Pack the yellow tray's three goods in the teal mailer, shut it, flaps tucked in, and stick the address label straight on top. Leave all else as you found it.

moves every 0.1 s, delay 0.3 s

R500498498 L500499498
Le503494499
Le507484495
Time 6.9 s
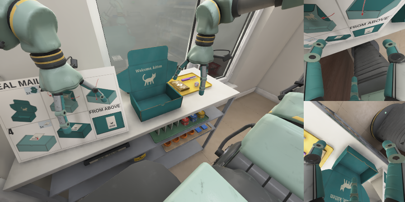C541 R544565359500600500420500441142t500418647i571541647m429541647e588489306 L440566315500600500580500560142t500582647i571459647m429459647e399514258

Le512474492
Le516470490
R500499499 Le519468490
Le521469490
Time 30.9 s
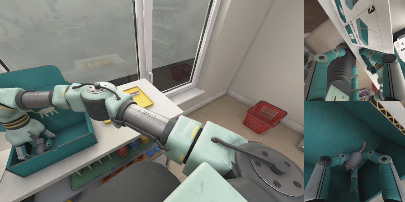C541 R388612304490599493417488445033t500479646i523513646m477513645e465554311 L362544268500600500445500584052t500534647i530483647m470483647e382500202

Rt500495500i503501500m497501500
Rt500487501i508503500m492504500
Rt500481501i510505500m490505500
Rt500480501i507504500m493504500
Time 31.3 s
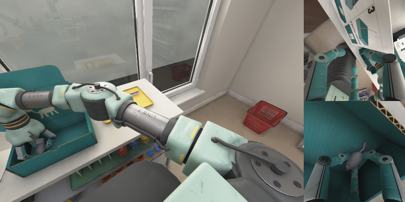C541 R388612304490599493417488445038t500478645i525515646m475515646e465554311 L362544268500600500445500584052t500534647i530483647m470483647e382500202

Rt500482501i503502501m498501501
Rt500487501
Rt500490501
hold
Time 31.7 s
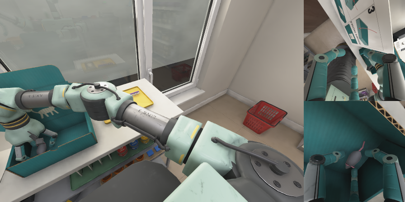C541 R388612304490599493417488445061t500462645i533519646m466520646e465554311 L362544268500600500445500584052t500534647i530483647m470483647e382500202

R503500500t500494502
Rt500495502
R503490500
R502473500t500497502
R502456500t500500502
R503445500t500506500
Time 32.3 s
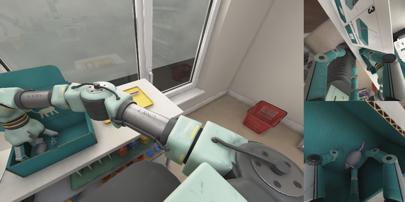C541 R388611304490599494417489445063t500458646i533519647m467519647e465553311 L362544268500600500445500584052t500534647i530483647m470483647e382500202

R508447502500499500500t500507499
R515454507501496500500
R526465516501490499500
R538477524502483499500
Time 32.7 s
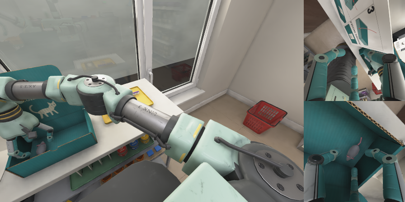C541 R389598304490599493417488445063t500458648i533519647m467519647e465544310 L362544268500600500445500584052t500534647i530483647m470483647e382500202

R549487532502478498500
R556494535503475498500
R559497537503474497500
R559498537503474497500
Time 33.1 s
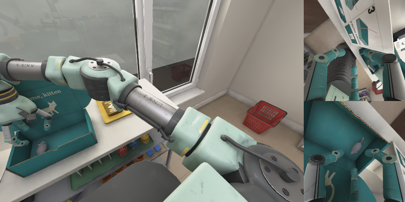C541 R395588308491599494422489438060t500462647i533519647m467519647e470538316 L362544268500600500445500584052t500534647i530483647m470483647e382500202

R559498538503474497500e548497535
R559499538503474497500
R559499539503474497500
R559499539503474497500
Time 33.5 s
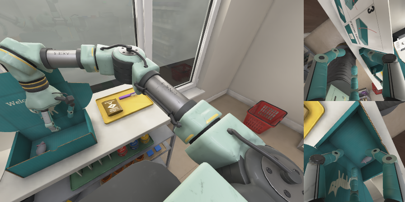C541 R415587322495600496447494416060t500462647i533519647m467519647e490534334 L362544268500600500445500584052t500534647i530483647m470483647e382500202

R555500541502474498500
R549503545502474498500
R541506551501474499500
R533509557501474499500
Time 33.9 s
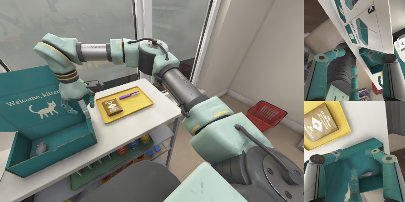C541 R434587336499600499474498403060t500462647i533519647m467519647e507532344 L362544268500600500445500584052t500534647i530483647m470483647e382500201

R527511561501474499500
R523512563501474500500
R522513564500474500500
R522513565500474500500
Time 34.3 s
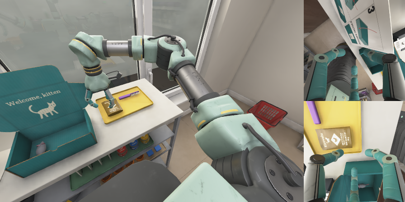C541 R446589350500600500500500400060t500462647i533519647m467519647e517532347 L361544268500600500445500584052t500534647i530483647m470483647e382500201

R522513565500474500500
R521513565501473500500
R518510552501478500500
R512506532501486500500
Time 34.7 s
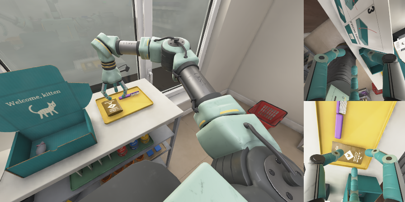C541 R454594375500600499533499406060t500462647i533519647m467519647e519535348 L361544268500600500445500584052t500534647i530483647m470483647e382500201

hold
hold
hold
hold
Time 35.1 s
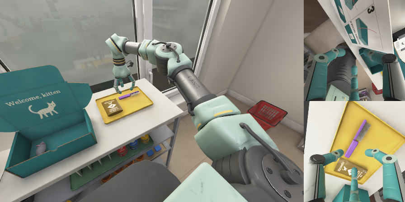C541 R459597391500600499553499415060t500462647i533519647m467519647e514538347 L361544268500600500445500584052t500534647i530483647m470483647e382500201

R501513499
R500527499501501501500
R501534498
R501530498
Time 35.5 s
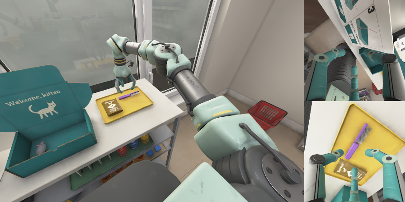C541 R459597392500600500554500416060t500462647i533519647m467519647e514538348 L361544268500600500445500584052t500534647i530483647m470483647e382500201

R501524498
R501521499
R501514499
hold
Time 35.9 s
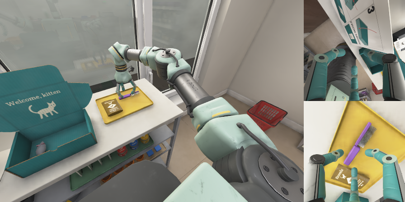C541 R459607391500600500553500415060t500462647i533519647m467519647e516543349 L361544268500600500445500584052t500534647i530483647m470483647e382500201

hold
hold
Ri499500500m499500500
hold
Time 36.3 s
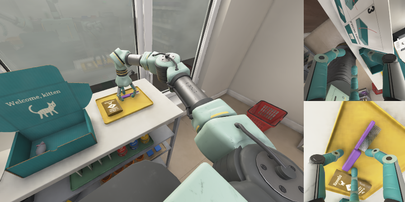C541 R459612392500600501553501415060t500462647i533519647m468519647e516547349 L361544268500600500445500584052t500534647i530483647m470483647e382500201

Rt500506500i495497500m504497500
hold
Rt500506500
Rt500506500i495497500m504498500
Rt500506500i495497500m504498500
Rt500506500m504498500
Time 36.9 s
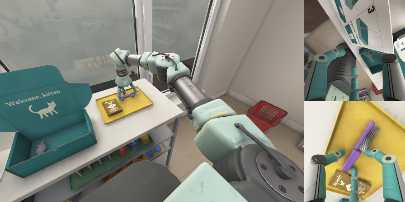C541 R458612392500600500553501415053t500467647i530518647m470517647e516547349 L361544268500600500445500584052t500534647i530483647m470483647e382500202

Rt500506500i495497500m504498500
Rt500506500i495497500m504498500
Rt500506500m504498500
Rt500506500i495497500m504498500
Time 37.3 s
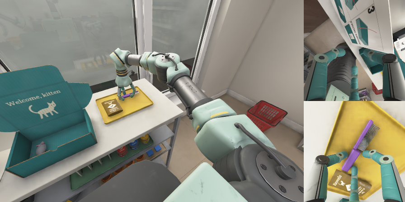C541 R458612392500600500553501415043t500473647i527515647m473515647e516547349 L361544268500600500445500584052t500534647i530483647m470483647e382500202

Rt500500499i495497500m504497500
Ri500499500m504497500
Rm505496499
Rm505497500
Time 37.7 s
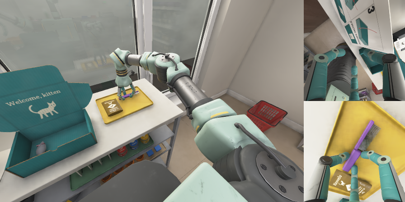C541 R458612392500600501553501415034t500478648i522513647m476514647e516547349 L361544268500600500445500584052t500534647i530483647m470483647e382500202

Ri501500500m505497500
Rt500501500m504497500
Rt500504499i494497498m504497498
Rt500508497i489494496m509494495
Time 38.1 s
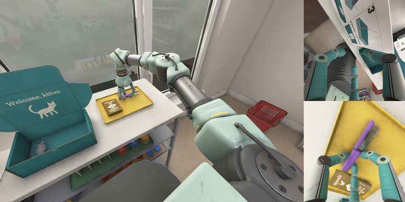C541 R458612392500600500553501415033t500476647i522513647m480512647e516547349 L361544268500600500445500584052t500534647i530483647m470483647e382500202

Rt500512495i485492493m513492493
Ri490493495m511492494
Rt500511496i495493497m506492496
Ri495493497m505493497
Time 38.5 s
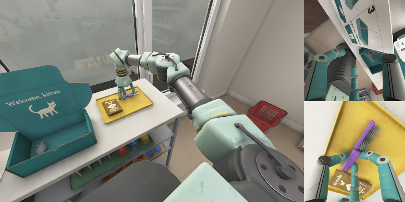C541 R458612392499600500553501415026t500477646i517511645m485511645e516547349 L361544268500600500445500584052t500534647i530483647m470483647e382500201

R502497499
R502492499
R502484499
R501475499
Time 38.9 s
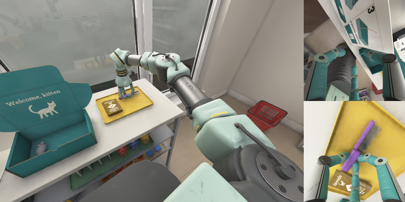C541 R458612391499600501553501416019t500477646i511510643m490510643e516547349 L361544268500600500445500584052t500534647i530483647m470483647e382500201

R501467498t500512495i498494498
R501461498
R501464498
R501476498m502493498
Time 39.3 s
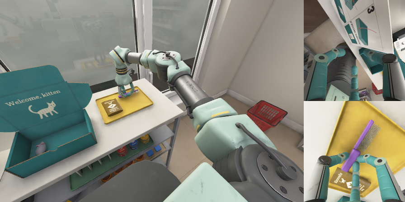C541 R459607391500600501553501415018t500477647i510510643m492510643e516543349 L361544268500600500445500584052t500534647i530483647m470483647e382500201

hold
hold
R502499499
hold
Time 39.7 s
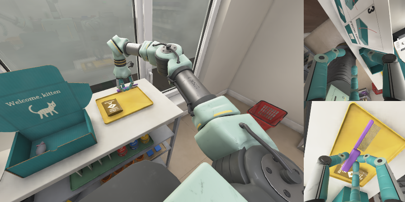C541 R458597391499600501553501415018t500477647i510510643m492510643e515538348 L361544268500600500445500584052t500534647i530483647m470483647e382500201

R501498495t500513495i499493498m502492497
R497495477
R492491457
R489487440
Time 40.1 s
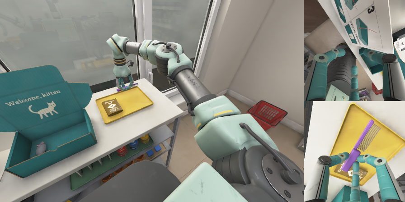C541 R459597391500600500553501415018t500477647i510510643m491510643e515538348 L361544268500600500445500584052t500534647i530483647m470483647e382500201

R488485434
R488486432t500512495m501491498
R487486432
R487486432499500499500
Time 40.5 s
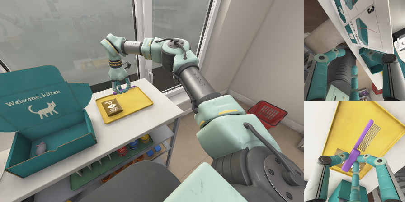C541 R455594375500600501553501416018t500477647i511510643m492510643e522534349 L361544268500600500445500584052t500534647i530483647m470483647e382500201

R486486433
R482487436
R477489439
R468491446
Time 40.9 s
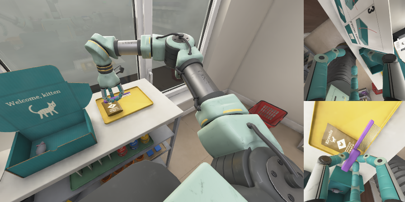C541 R451590353500600501553501415018t500477647i511510643m491510643e521530348 L361544268500600500445500584052t500534647i530483647m470483647e382500201

R459494452
R450496458
R445498462500499500500t500513495i500493499e440506473
R443498464e440506468
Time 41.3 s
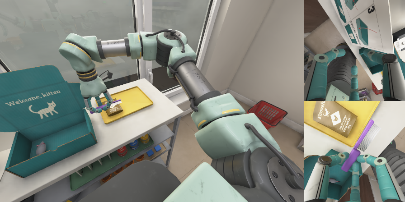C541 R443587336501600501553500416018t500477647i511510643m491510643e514528345 L361544268500600500445500584052t500534647i530483647m470483647e382500202

R443498465500499501500
R444500466
R447504467
R458514473
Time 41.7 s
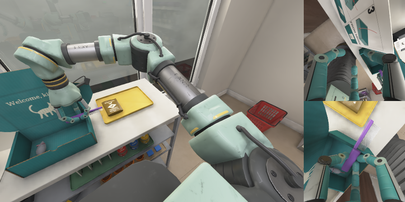C541 R422586321501600501554500416018t500477647i511509643m491510643e491528333 L361544268500600500445500584052t500534647i530483647m470483647e382500202

R470524481m500491497
R484537490
R493545495
R499547498
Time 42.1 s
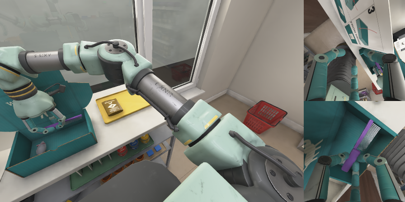C541 R407590312501600500554500416018t500477647i511509643m491510643e477532322 L362544268500600500445500584052t500534647i530483647m470483647e382500202

R501543499
R502535500
R502527500
R502516500
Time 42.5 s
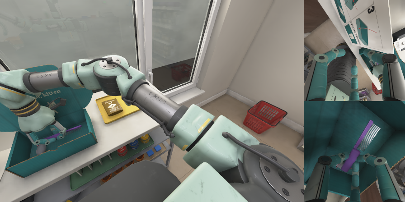C541 R405605311501600500554500416018t500477647i511509643m491510643e474542322 L362544268500600500445500584052t500534647i530483647m470483647e382500202

hold
hold
Rt500513494i500492498m500491498
hold
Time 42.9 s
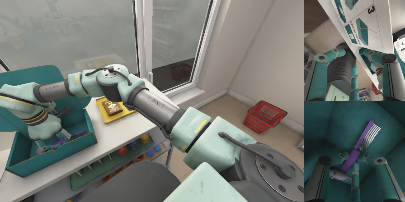C541 R405612311500600501554500416018t500477647i511510643m491510643e474546322 L362544268500600500445500584052t500534647i530483647m470483647e382500202

hold
Rt500507497i500496499m500496499
Rt500500501i500500501m501500500
Rt500498500i501501500m499501500
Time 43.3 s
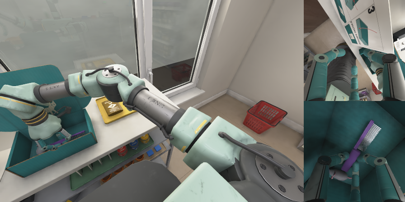C541 R405612311500600501554501416018t500477646i511510643m491510643e474546322 L362544268500600500445500584052t500534647i530483647m470483647e382500202

Rt500497500i503501500m497501500
Rt500495500i504501500m495501500
Rt500491501i511504502m488504502
Rt500480501i523509503m476509503
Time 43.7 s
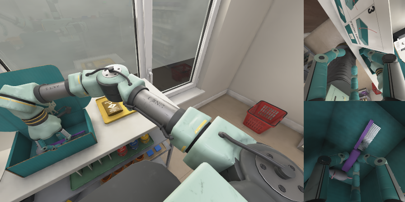C541 R405613311500600501554501416021t500476646i511511643m491512643e474546323 L362544268500600500445500584052t500534647i530483647m470483647e382500202

Rt500470500i527512502m472512503
Rt500462499i528514502m471514502
Rt500464497i532517500m468517500
Rt500483499i531517497m467518498
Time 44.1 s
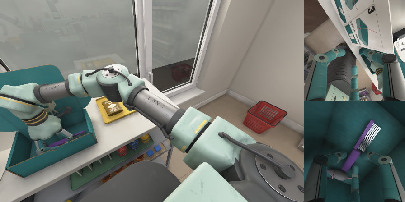C541 R405613311500600501554501416046t500466646i525516646m476516645e474546323 L362544268500600500445500584052t500534647i530483647m470483647e382500202

Rt500497501i527515496m470516496
Rt500505502i510506498m478511495
Ri497498501m493503498
R502498499i491495502m508496502
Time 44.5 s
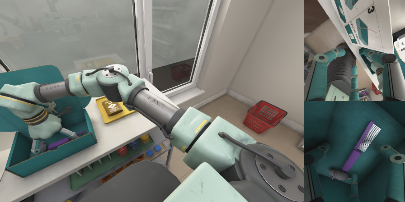C541 R405612311500600500554500416122t500428645i560534646m442534646e474546322 L362544268500600500445500584052t500534647i530483647m470483647e382500202

Rm513493504
Rt500503500i496498501
Rt500502501i494496502m507496503
Rt500506501i488493502m512493503
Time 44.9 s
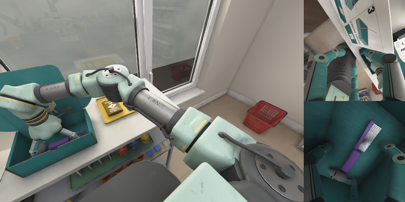C541 R405613311500600501554500416125t500432646i560535646m436537645e474546322 L362544268500600500445500584052t500534647i530483647m470483647e382500202

R502499500t500510502i483490502m517490503
R502489500t500510501i484491501m517490502
R501473500t500495499i506504499m499501499
R501456500
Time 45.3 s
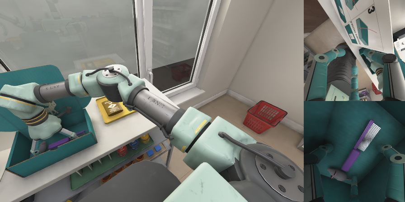C541 R405612311500600500554500416109t500438648i552530647m443533647e474546323 L362544268500600500445500584052t500534647i530483647m470483647e382500202

R502446500
R507447501500498500500
R515453503500496500500i502501500
R527463508500490500500
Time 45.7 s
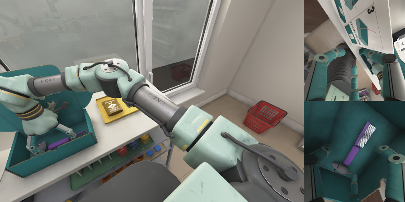C541 R405601311500600501554500416115t500434647i556533647m444533647e475539321 L362544268500600500445500584052t500534647i530483647m470483647e382500202

R541475513500482500500
R553485518500476500500
R562493520500472499500e552495539
R566496520500471499500e556497537
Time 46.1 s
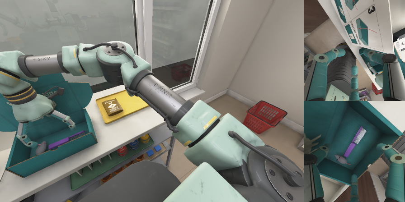C541 R412588313500600501562501422118t500433647i558534647m442533646e481529326 L362544268500600500445500584052t500534647i530483647m470483647e382500202

R567498521499470499500
R567499521499470499500
R567499521499470499500
R565499522500471499500
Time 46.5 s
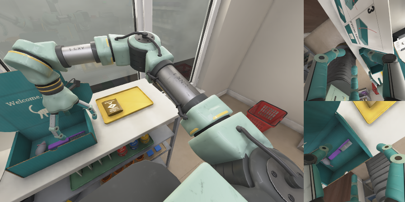C541 R432586320500600501584501446118t500433647i558534647m442533646e500527338 L362544268500600500445500584052t500534647i530483647m470483647e382500202

R562499523500471499500
R552501528500471499500
R536505534500470499500
R515509542500470500500
